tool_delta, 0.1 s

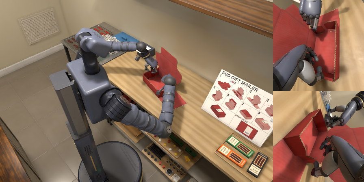R 187 1095 1159, 43 85 31, -50 -7 86, 26, tips 17 18 108, 17 74 108, 6 45 69, -10 41 61, -21 40 55. L 55 1080 1296, -13 98 12, -89 -17 43, 7, tips 17 -31 106, 18 -63 107, 6 -43 74, -10 -40 66, -21 -39 60. Base. Camera 1975, -3 70 71, 100 5 0

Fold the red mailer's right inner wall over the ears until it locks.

R501488482495517505503t500498498i500503500m500499504r500500501l500500502 L510497498503502482501t500500500i500499500m500500500r500500500l500500500
